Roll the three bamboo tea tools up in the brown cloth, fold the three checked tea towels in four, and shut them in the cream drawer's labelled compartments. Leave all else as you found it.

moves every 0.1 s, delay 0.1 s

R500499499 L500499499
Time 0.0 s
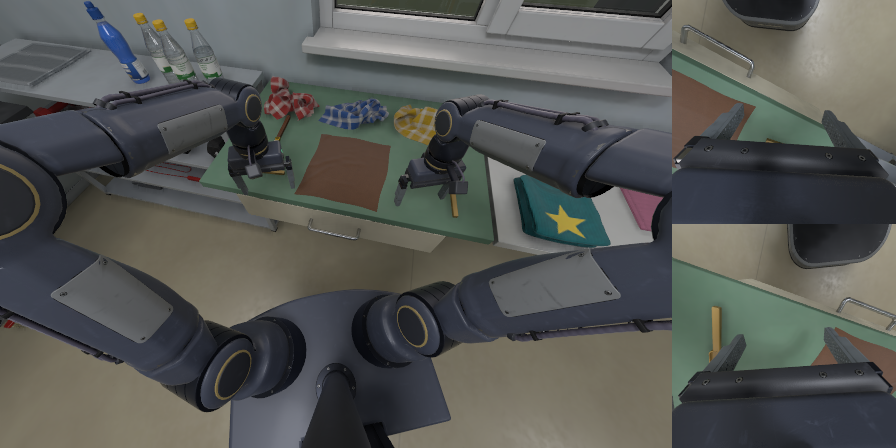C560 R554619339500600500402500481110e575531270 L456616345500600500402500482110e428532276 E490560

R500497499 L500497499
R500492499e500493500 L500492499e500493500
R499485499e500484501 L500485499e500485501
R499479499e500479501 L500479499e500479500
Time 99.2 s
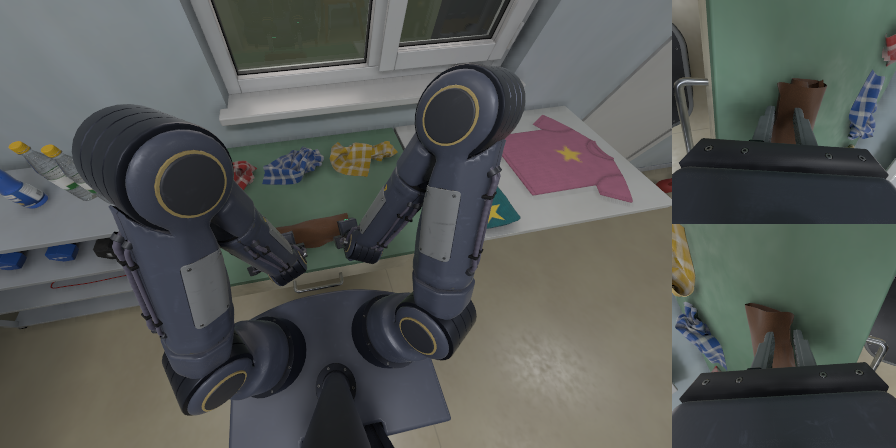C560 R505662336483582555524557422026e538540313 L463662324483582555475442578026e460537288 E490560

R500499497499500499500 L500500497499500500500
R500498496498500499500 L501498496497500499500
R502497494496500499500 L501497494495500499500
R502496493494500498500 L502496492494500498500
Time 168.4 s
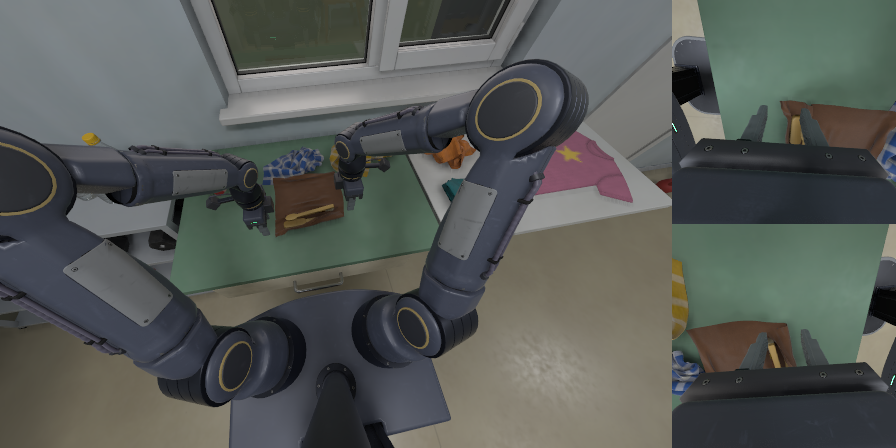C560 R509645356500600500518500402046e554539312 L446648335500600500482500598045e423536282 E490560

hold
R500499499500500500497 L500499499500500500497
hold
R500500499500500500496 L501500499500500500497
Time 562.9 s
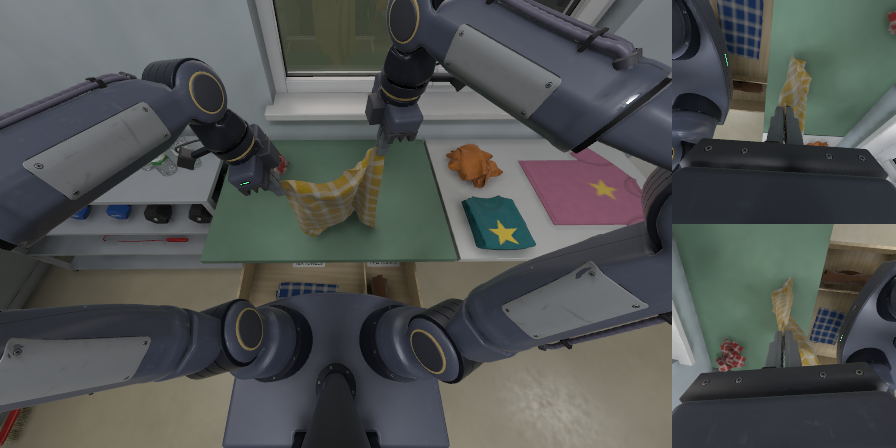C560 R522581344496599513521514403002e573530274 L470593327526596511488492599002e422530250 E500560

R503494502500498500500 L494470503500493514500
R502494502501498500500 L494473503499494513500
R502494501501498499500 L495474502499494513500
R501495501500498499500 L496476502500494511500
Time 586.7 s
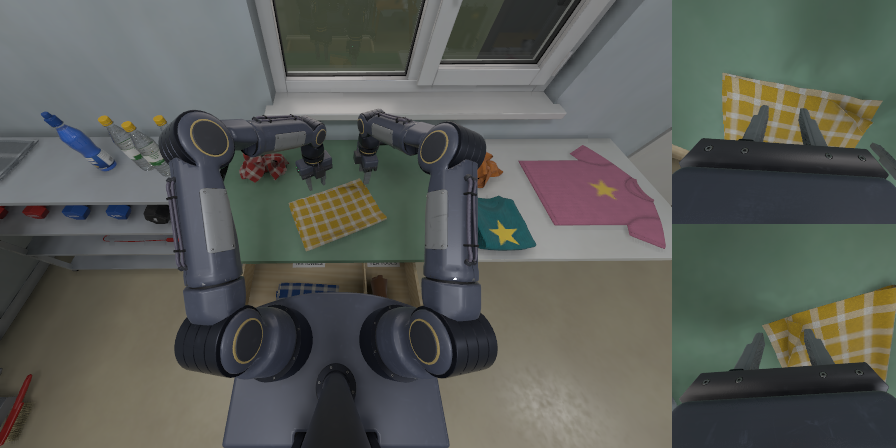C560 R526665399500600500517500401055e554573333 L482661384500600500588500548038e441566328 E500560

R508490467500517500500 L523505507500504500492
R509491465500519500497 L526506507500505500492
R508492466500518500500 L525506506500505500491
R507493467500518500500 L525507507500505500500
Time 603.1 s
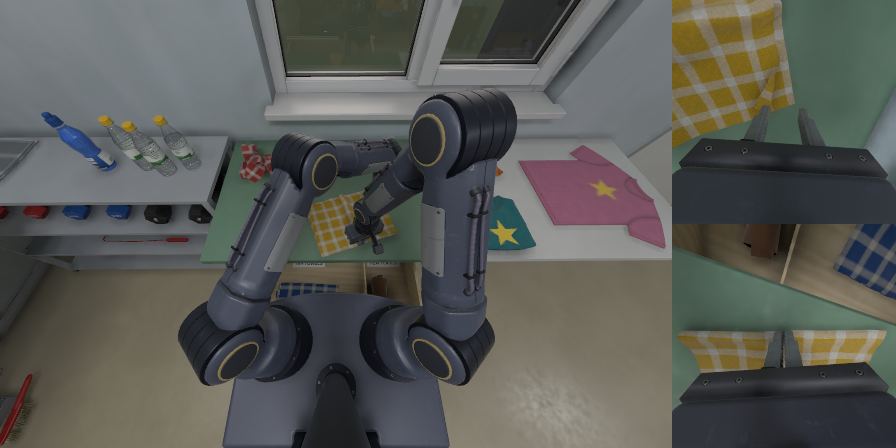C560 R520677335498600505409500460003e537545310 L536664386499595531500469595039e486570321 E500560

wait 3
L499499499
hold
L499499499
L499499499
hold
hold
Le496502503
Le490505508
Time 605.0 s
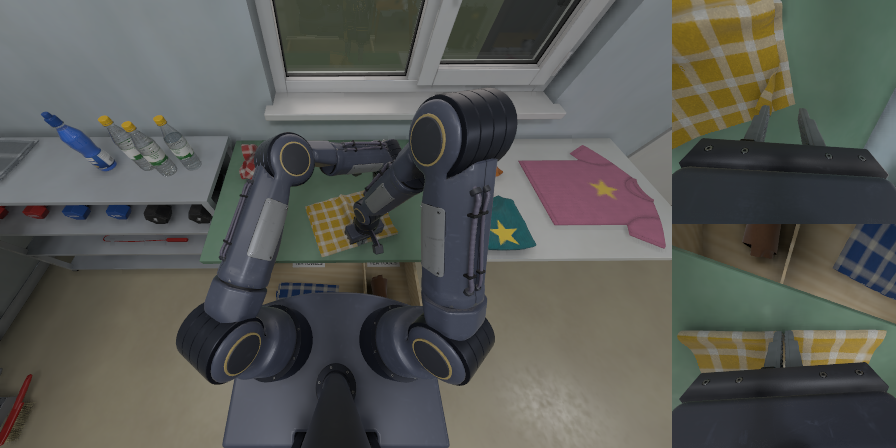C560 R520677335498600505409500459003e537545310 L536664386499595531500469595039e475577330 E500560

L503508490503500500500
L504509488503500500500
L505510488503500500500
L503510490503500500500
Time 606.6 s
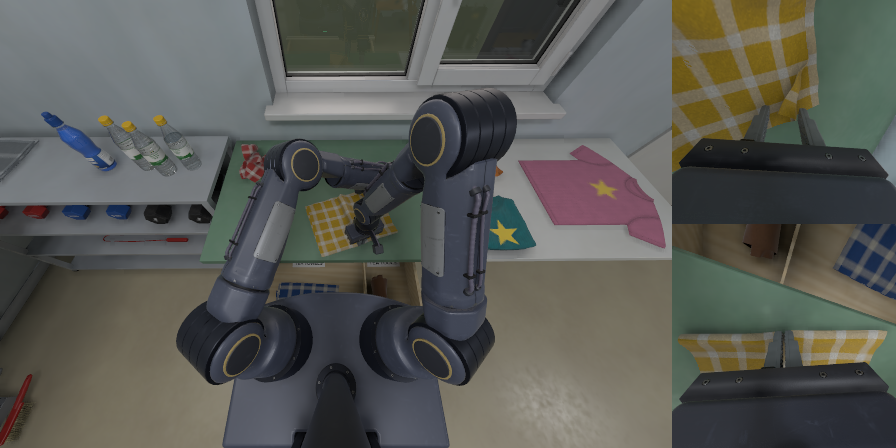C560 R520677335498600505409500460003e537545310 L538676381499593537500463593039e478580330 E500560

L500500507
L500500507
L500500507
L499500507
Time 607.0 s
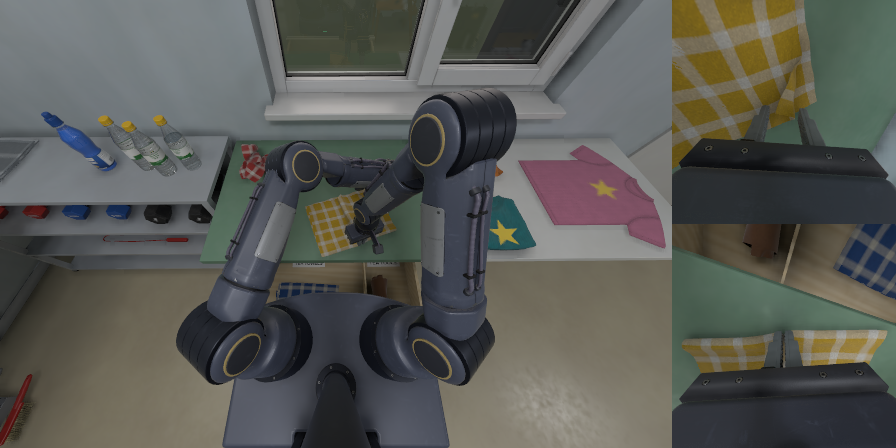C560 R520677335498600505409500460003e537545310 L538676384499593537500463593040e479582331 E500560

L499500505
L500500503
L500500501
hold
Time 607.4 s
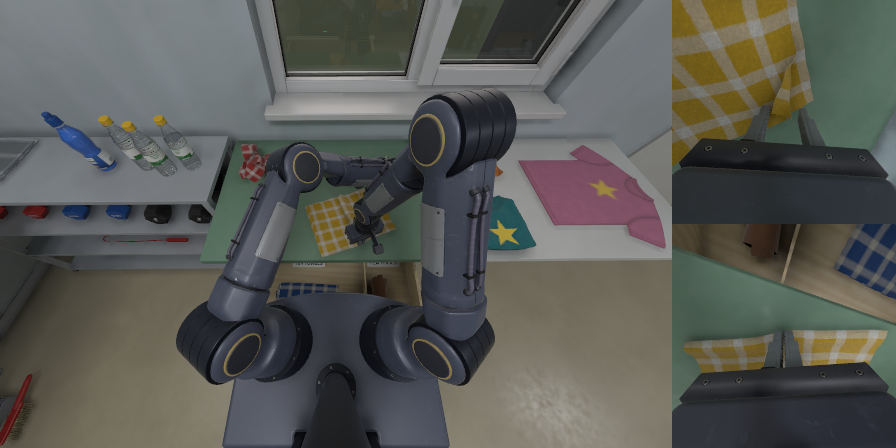C560 R520677335498600505409500460003e537545310 L538676386499593537500463593040e479583331 E500560

hold
L499499500
hold
L498498500
L499498500
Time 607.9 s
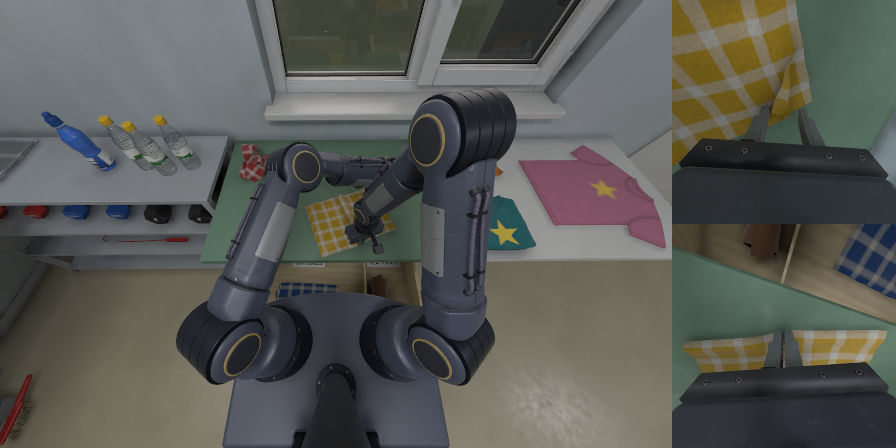C560 R520677335498600505409500460003e537545310 L538675386499593537500463593040e478583331 E500560

L500498501
L501498502
L501498503
L501499503
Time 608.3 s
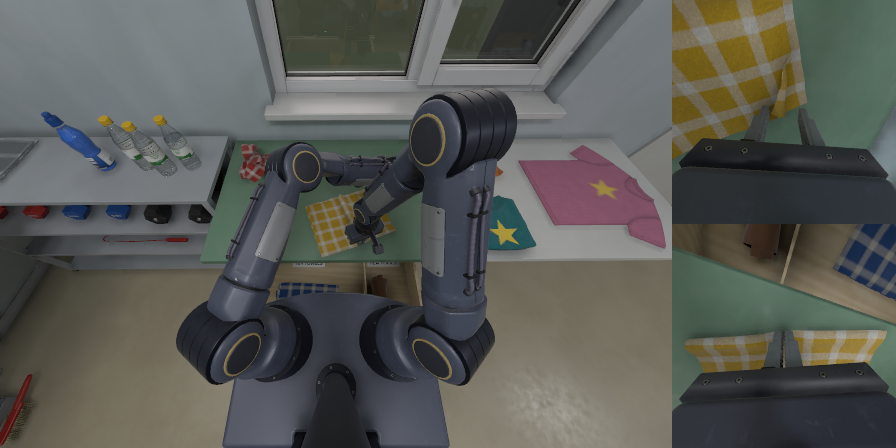C560 R520677335498600505409500459003e537545310 L538675387499593537500463593039e478583331 E500560

L500499503
L500498503
L501497503
L501497503
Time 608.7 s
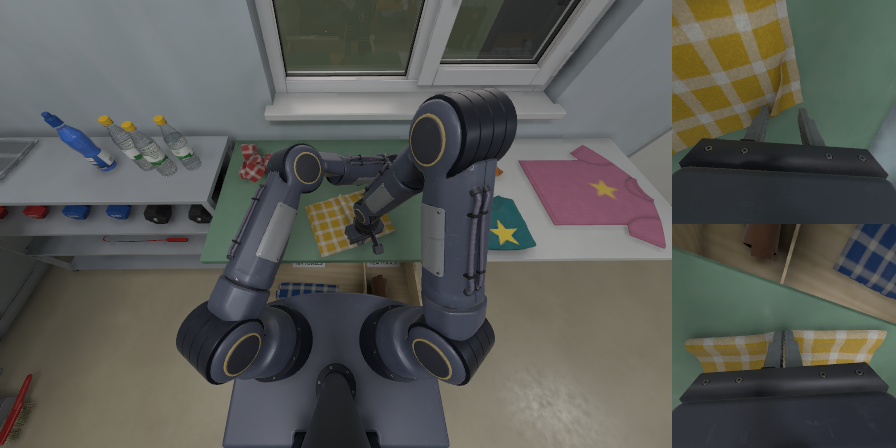C560 R520677335498600505409500460003e537545310 L539675389499593537500463593039e479584332 E500560

L501498503
L501498503
L501497503
L501497503
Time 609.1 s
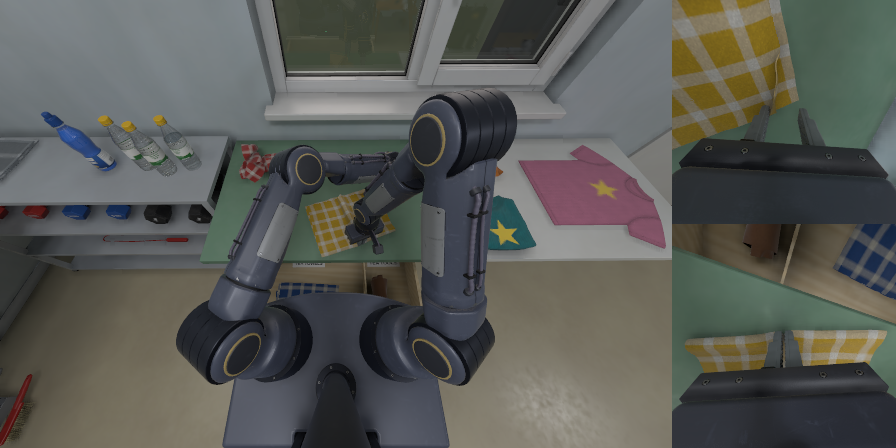C560 R520677335498600505409500460003e537545310 L539674391499593537500463593039e479585332 E500560

L501498504
L501499504
L501499504
L501498504
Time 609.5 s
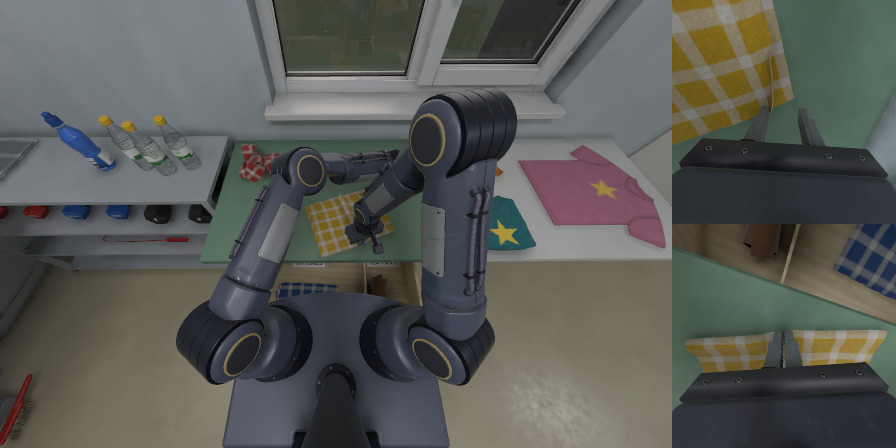C560 R520677335498600505409500460003e537545310 L540674393499593537500463593039e480586332 E500560

L501499503
L500499503
L500499502
hold
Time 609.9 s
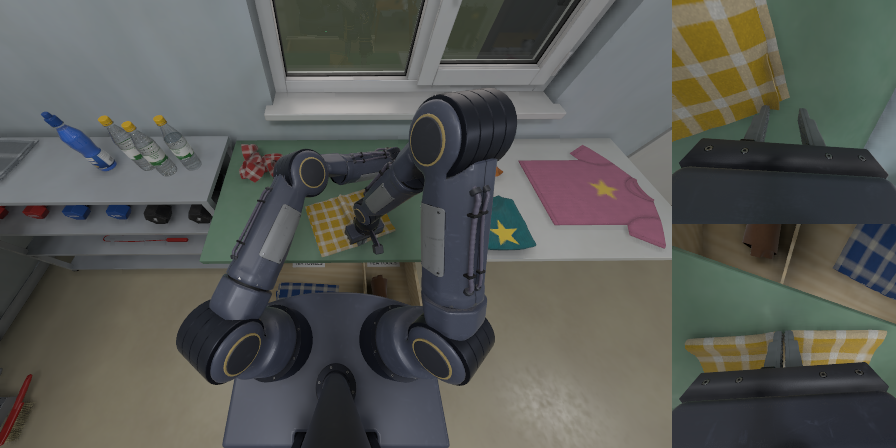C560 R520677335498600505409500460003e537545310 L540673395499593537500463593039e481588332 E500560

L500499500
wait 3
L498499500
L496499500
L494500501
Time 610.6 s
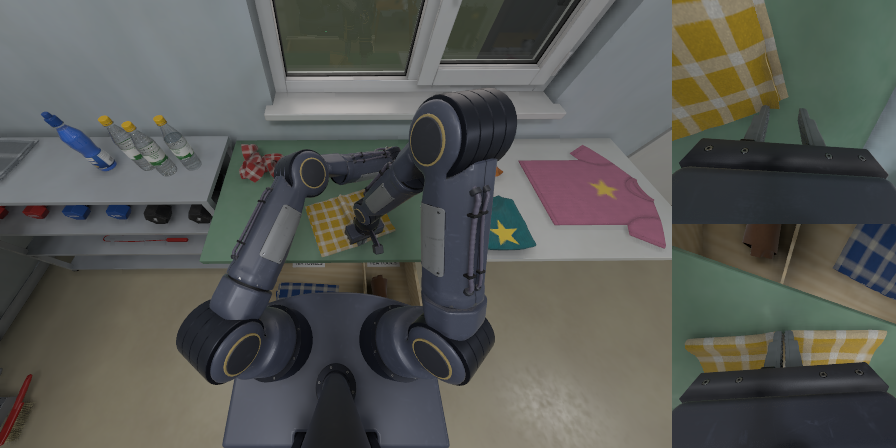C560 R520677335498600505409500460003e537545310 L540673395499593537500463593039e481588332 E500560

L494500502
L494500502
L494500502
L494500502
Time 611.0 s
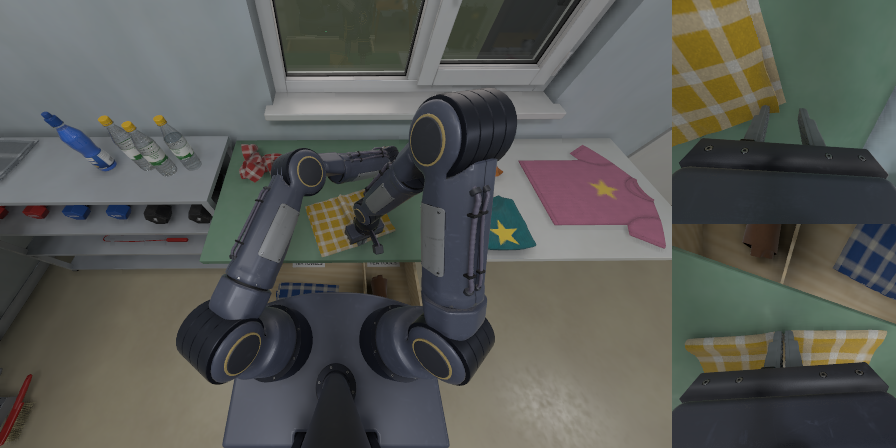C560 R520677335498600505409500460003e537545310 L538674396499593537500463593039e479588333 E500560

L496500502
L498500501
L498501501
L498502501
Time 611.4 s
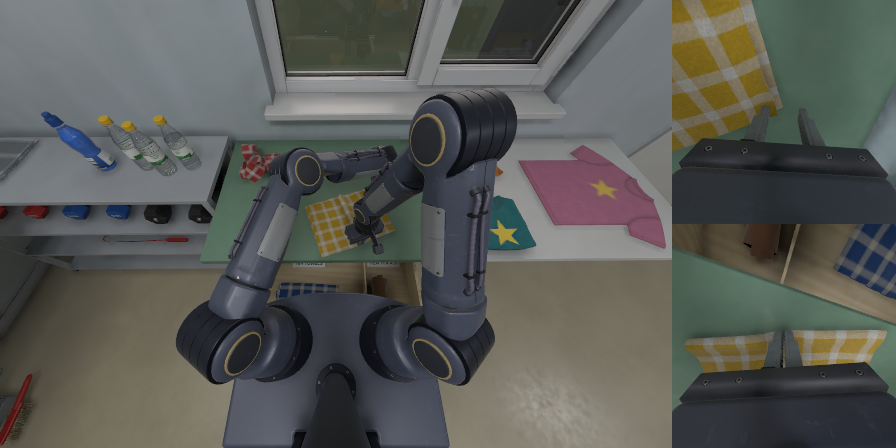C560 R520677335498600505409500460003e537545310 L536674397499593537500463593039e478588333 E500560

L499502501
L499502501
L499502501
hold
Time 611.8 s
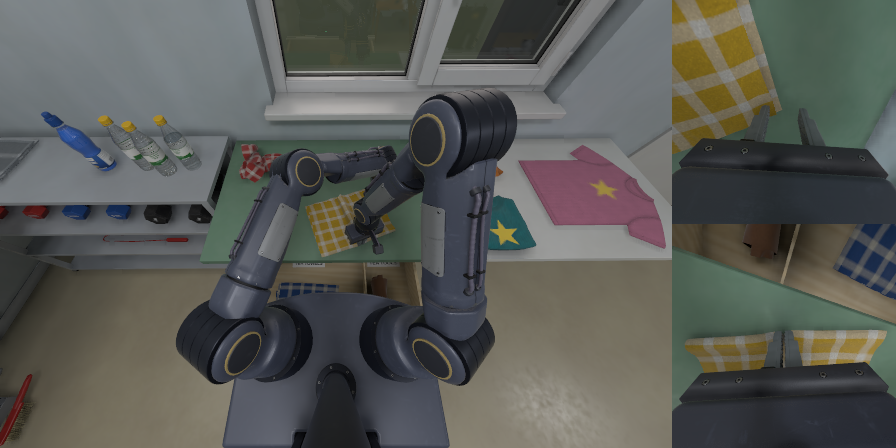C560 R520677335498600505409500460003e537545310 L536675398499593537500463593039e478589333 E500560

L499501500
hold
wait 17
L499500499
L499498499
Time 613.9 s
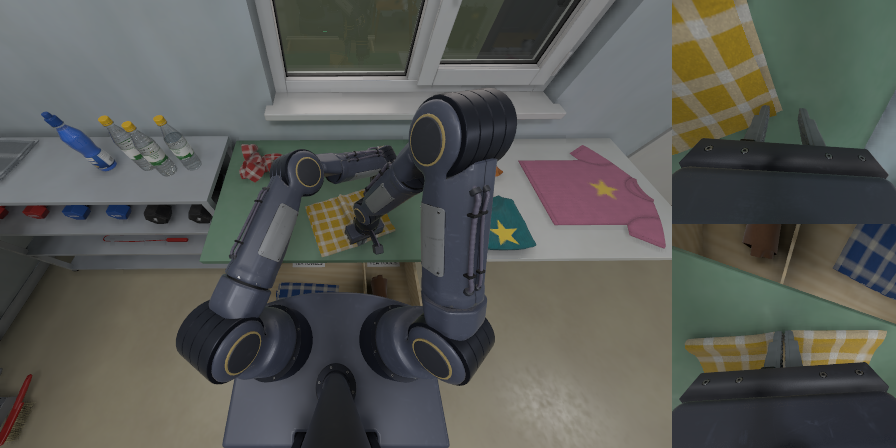C560 R520677335498600505409500460003e537545310 L536676398499593537500463593039e478590334 E500560

L499494499
L500490499
L500487499
L500487499
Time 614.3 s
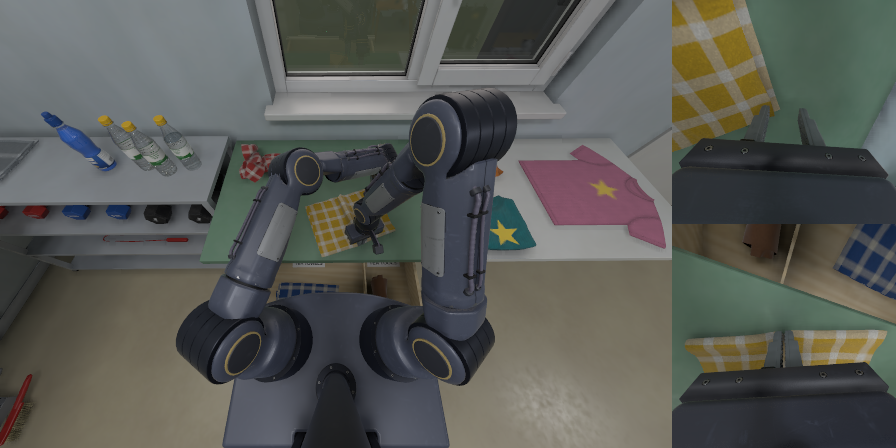C560 R520677335498600505409500460003e537545310 L536673398499593537500463593039e478588333 E500560

L500487499
L500488499
L499491499
L499494499500501500500
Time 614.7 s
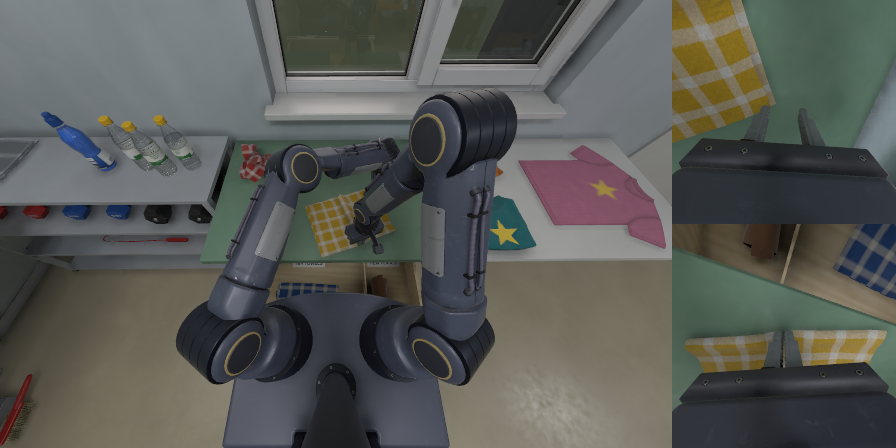C560 R520677335498600505409500460003e537545310 L536668398499593537500463593039e477585333 E500560

L497495499500502500500
L495496498499504500500
L493497497498506501500
L491496496497508502500
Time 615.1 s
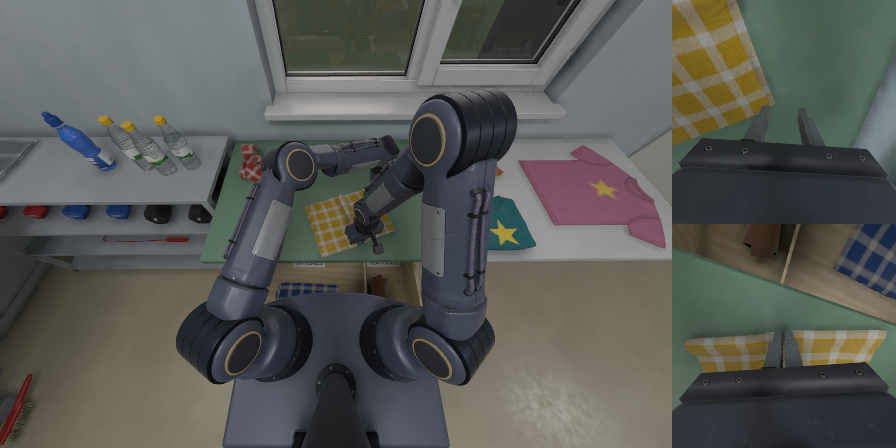C560 R520677335498600505409500460003e537545310 L534666398501593536504464593039e476584333 E500560

L488496495497511502500
L487497495496513501504
L485497495496513502500
L484497494495514502500e479501505
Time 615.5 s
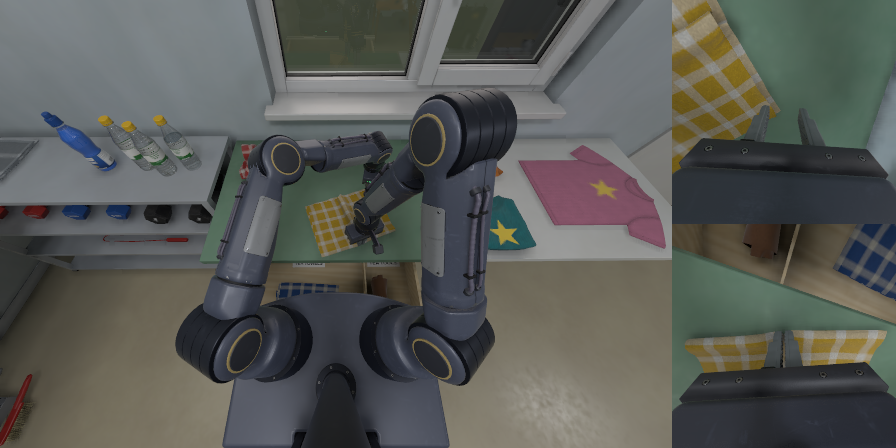C560 R520677335498600505409500460003e537545310 L530665396504595531520469593039e469582334 E500560

L483497493495516502500e478501505
L482497494495517503500e479502504
L482498493495517503500
L482498493494517503500
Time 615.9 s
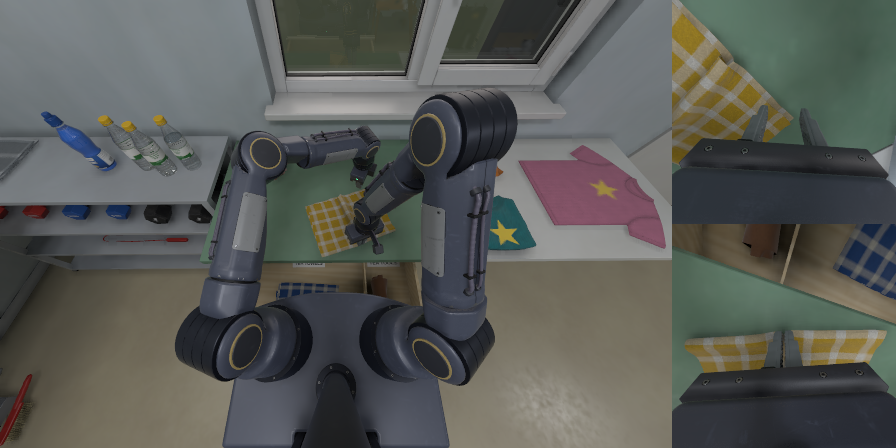C560 R520677335498600505409500460003e537545310 L522664394507597522544477587043e460581336 E500560

L482497493494518503500
L481497493495518502500
L481498492495517503500
L482498493494517503500
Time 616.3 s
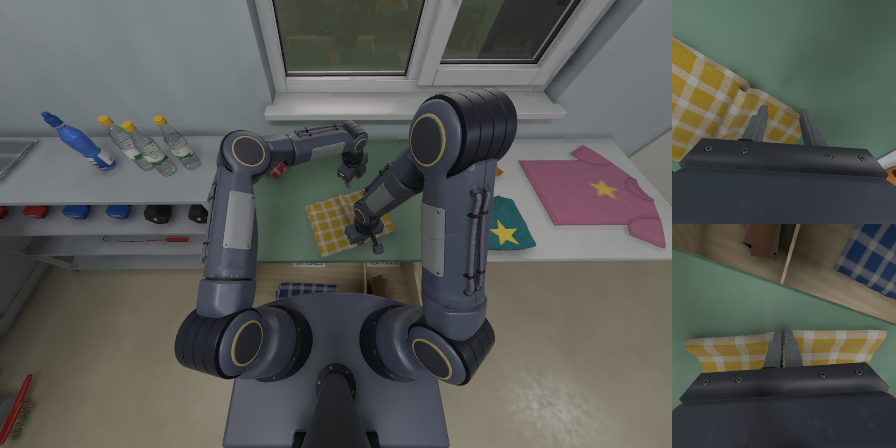C560 R520677335498600505409500460003e537545310 L514664391508599513566485574043e452582336 E500560

L483498494495516503500
L483499494495516502500
L485498493495515502500
L486499494496513502500
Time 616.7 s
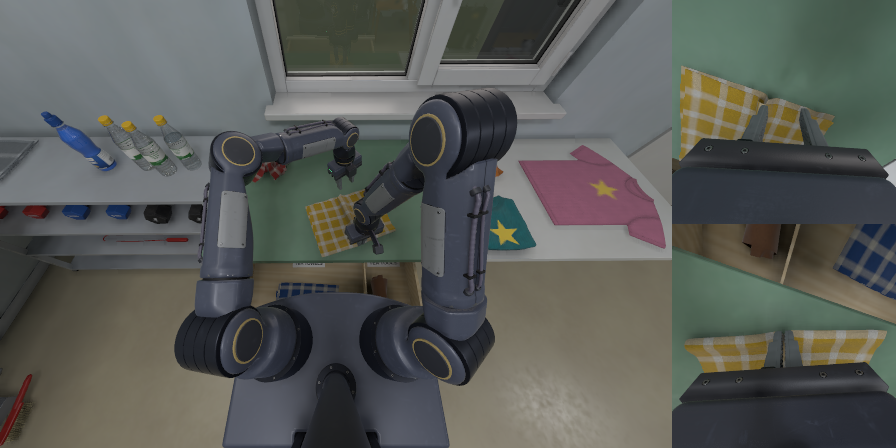C560 R520677335498600505409500460003e537545310 L507663388506600503582494556043e447583337 E500560

L488498495497512502500
L489499496497510502500
L491499497497508501500
L494499497498506501500
